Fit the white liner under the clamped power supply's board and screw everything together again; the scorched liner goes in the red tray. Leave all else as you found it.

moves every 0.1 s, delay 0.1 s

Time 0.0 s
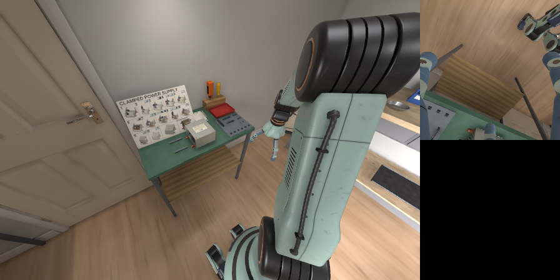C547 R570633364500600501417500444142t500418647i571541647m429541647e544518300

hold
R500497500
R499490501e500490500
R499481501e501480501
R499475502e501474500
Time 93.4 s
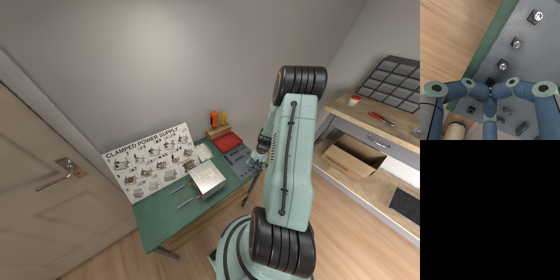C547 R568685368500600500444500583004t500490632i509505632m492505632e554544335

R499504499
R499508498
R499507499
R500503501
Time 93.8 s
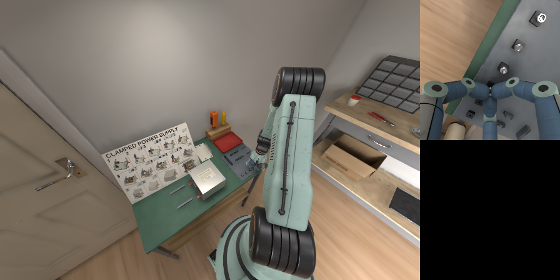C547 R567687367500600500444500583004t500490632i509505632m492505632e554545336

R501502501
R501502501
R500502501
R500502500
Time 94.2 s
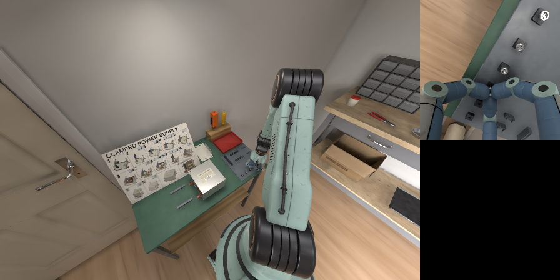C547 R568688368500600500444500583004t500490632i509505632m492505632e554546337

R500502500
R500502501
hold
hold
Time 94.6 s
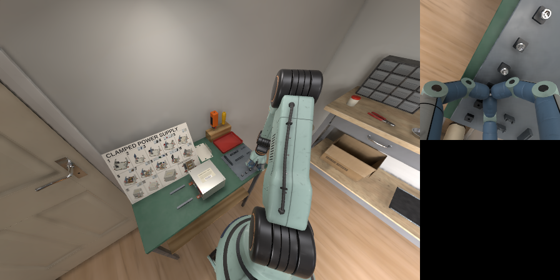C547 R568689368500600500444500583004t500490632i509505632m492505632e554547337

hold
Rt500502499i496497497m504498498
Rt500501500i499500500m501500500
Rt500498500i502501500m498501500
Rt500495500i504502500m496502500
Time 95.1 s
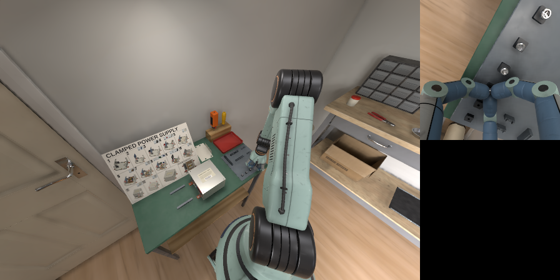C547 R568689368500600500444500583004t500490632i509505632m492505632e554547337

Ri504502500m496502500
Rm497502500
Rm498501500
hold
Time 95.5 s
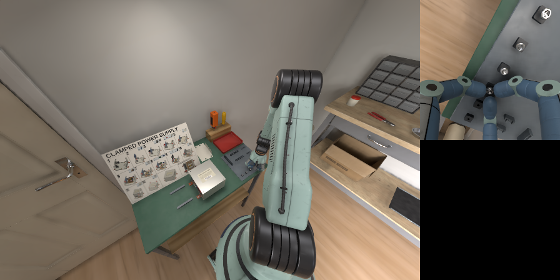C547 R568689368500600500444500583012t500485632i512507632m488507632e554547337

Rt500499501
Rm499500501
hold
hold
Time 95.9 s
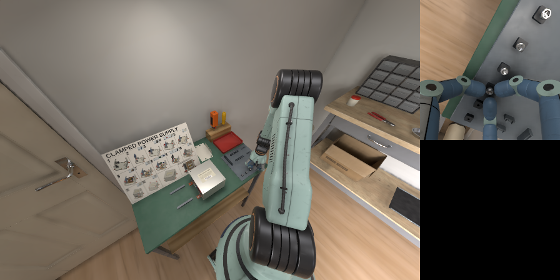C547 R568689368500600500444500583014t500485633i513507632m487507632e554547337

R498489500
R495478501
R492474502
R491476502
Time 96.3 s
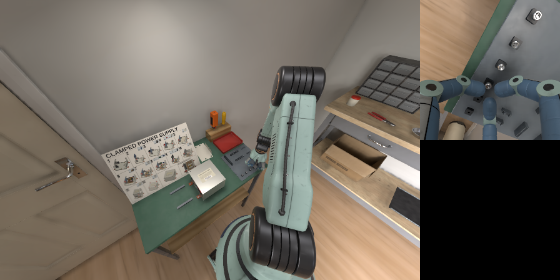C547 R567685368500600500444500583015t500485633i513507632m487507633e553543335

R494486501
R498496500
hold
hold
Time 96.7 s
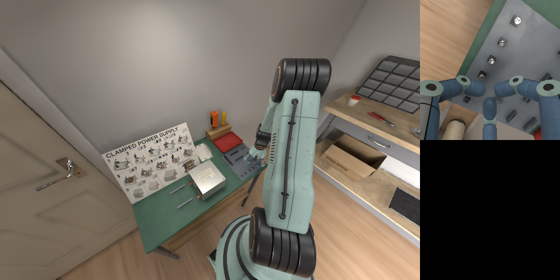C547 R564678369500600500444500583015t500485633i513507632m487507633e550538331

Rt500497502i503502503m498502502
Rt500483511i515509512m486509511
Rt500463516i536521517m465521517
Rt500446512i545526512m455526512
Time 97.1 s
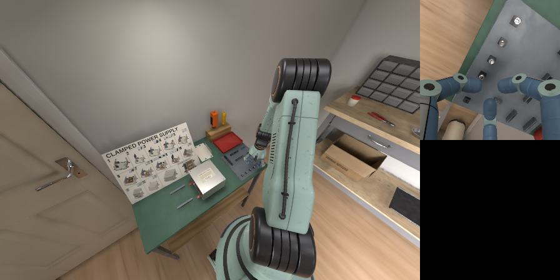C547 R564678369500600500444500583034t500474640i521512640m479512640e550538331

Rt500452503i540523503m459523503
Rt500469497i527516497m472516497
Rt500487497i514508497
hold
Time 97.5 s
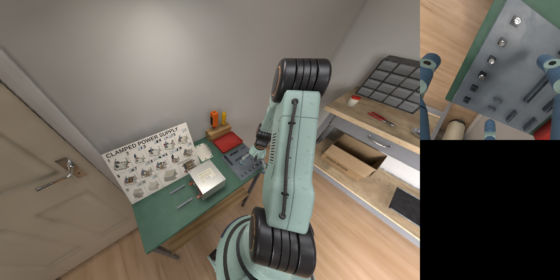C547 R564678369500600500444500583142t500420647i567539648m432539648e550538331

hold
R492495498499507501500t500513500i490494500m510494500
R482490495498515502500
R474486493497521503500t500511499i491495499m509495499
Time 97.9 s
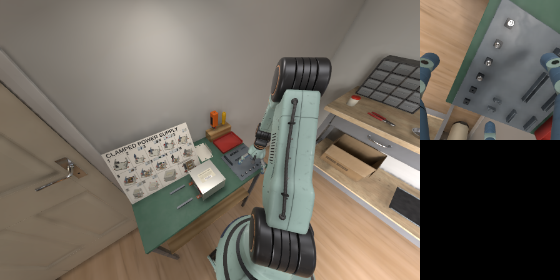C547 R561677368499600499451500587134t500425647i565537647m435538648e549538331

R470483492496526504500t500506499i492495499m508495499
R467482491495528504500t500505500i491495500m509495500
R466482491494528504500t500505500i496498500m504498500
R466484491493528504500t500506500i496498500m504498500
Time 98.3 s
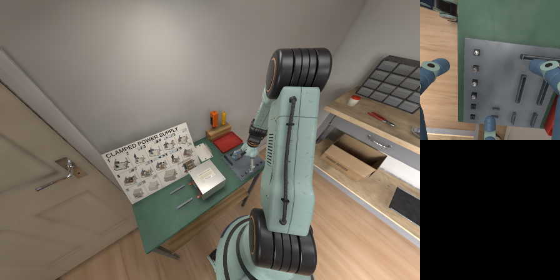C547 R548669364492600495487504599111t500435647i554531647m445531647e543532326

R465486490493529504500t500497500i496498500m503498500
R464489489492529503500t500501501i490494500m509494500
R463492490491528503500t500503500i500499500m501499500
R463495490491528503500t500506500i497498500m504498500
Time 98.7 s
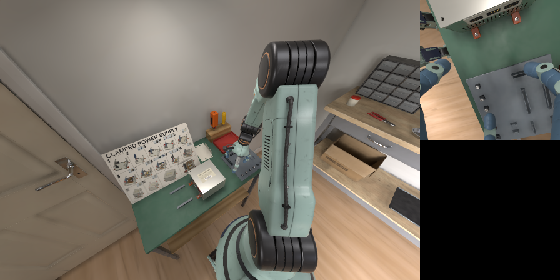C547 R532663360484598489531516594101t500436647i548528647m451528647e537528322

R463496490491528502500t500503500i504503500m497502500
R463498489490527501500i503502500
R464500490490526501500
R469500492491522501500
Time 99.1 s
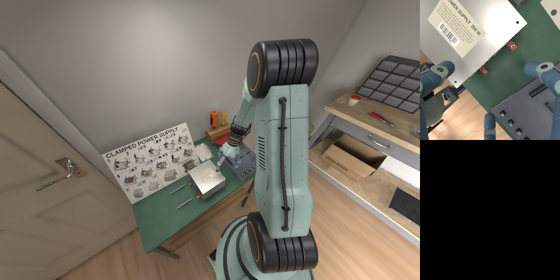C547 R515662355477596483565528570102t500441647i551529647m449529647e531528321

R476500493493517501500
R487500496496510501500
R496500499
hold
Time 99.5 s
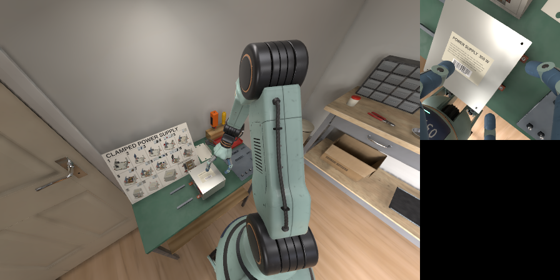C547 R506662353472594481578534552102t500441647i551530647m449529647e527528321

hold
R500509500
R499518499
R496517497
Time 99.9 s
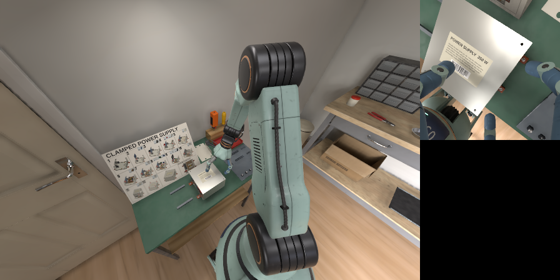C547 R506665353472594481578534552102t500441647i551530647m449529647e527529323

R493512496
R494507496
R496502497
R498496498
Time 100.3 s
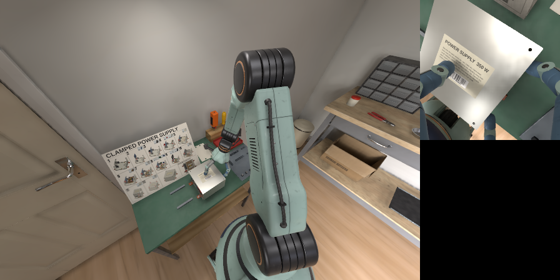C547 R504669351472594481578534552103t500441647i551530647m449529647e525533326

R499492499
R499490499
R499491499
R498493499i500498500
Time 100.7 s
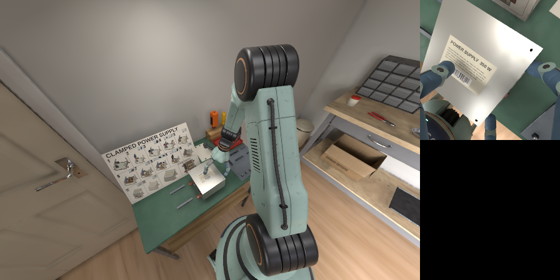C547 R504666351472594481578534553104t500441647i552531647m449531647e525531323

R497496498
R495499497
R494501495i499497500
R493503494m500497500
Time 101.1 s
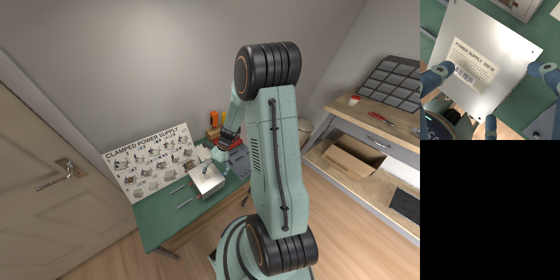C547 R502664350472594481578534553105t500441647i552533646m448533647e524529322

R491505493i499494500m501495499
R489508492m501493500
R488511491i497491501m502492501
R487512490i497488502m503487502
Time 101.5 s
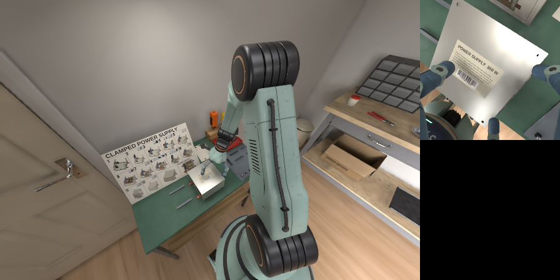C547 R500665349473595483579532553111t500441647i552539644m446539644e522529321

R485511488i496485503m504484503
R483511486i496482504m505481504
R483511485i496478505m506477505
R487507488i496474505m508473505
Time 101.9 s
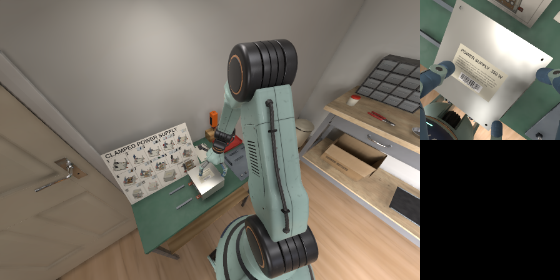C547 R497665348475596485579529554117t500441647i552546643m445546642e520528319

R493503492i495470505m508468506
R498503496i494467504m509465504
R502505501i494470502m509469502
R507504506i500495499m500503499
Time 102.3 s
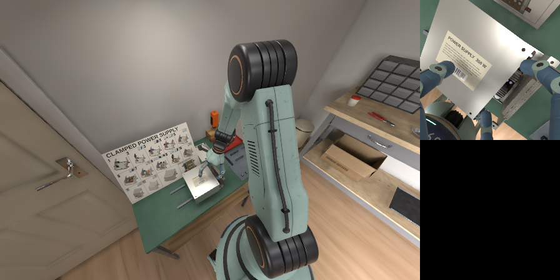C547 R498665347473595482578532553092t500441647i548520648m452517648e522528320

R506505504i503510499m495513499
R501505501i505513499m494514499
R499504500i503511499m497509499
hold
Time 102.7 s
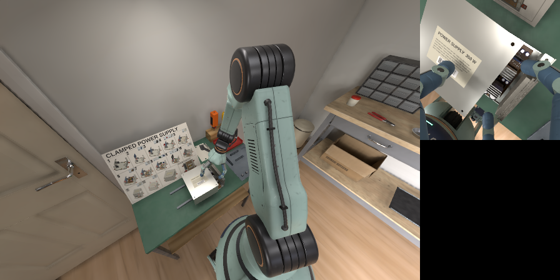C547 R499667348472594481578534552100t500441647i550526647m449527647e523530322

R500501500
hold
hold
R498502498
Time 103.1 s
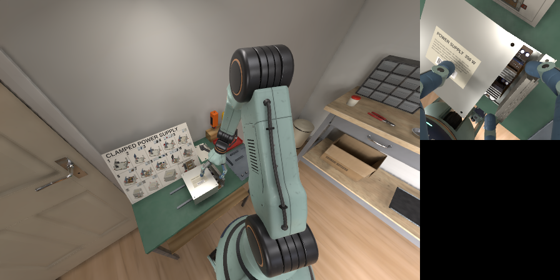C547 R499667348471594481578534552102t500441647i551529646m449530646e522531323

R495503495
R492502494
R491501494
R494500496
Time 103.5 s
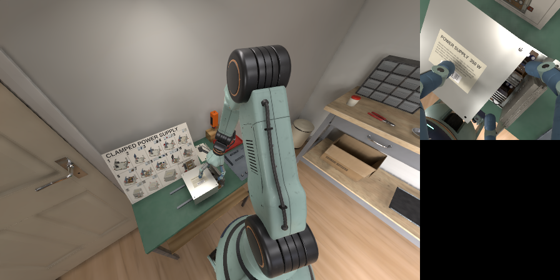C547 R497668346472594481578534553102t500441647i551529646m449530646e521531323

R498500498
hold
hold
R494499496
R487498491
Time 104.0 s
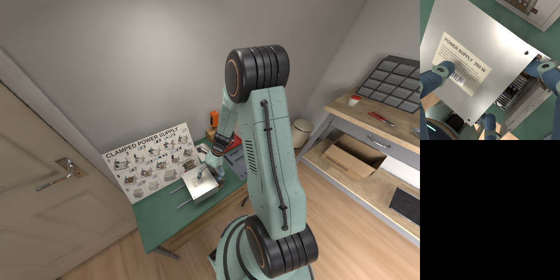C547 R496668346472594481578534552102t500441647i551529646m449530646e520531322

R481497487
R477497484
R477496484
R480495486500500500500
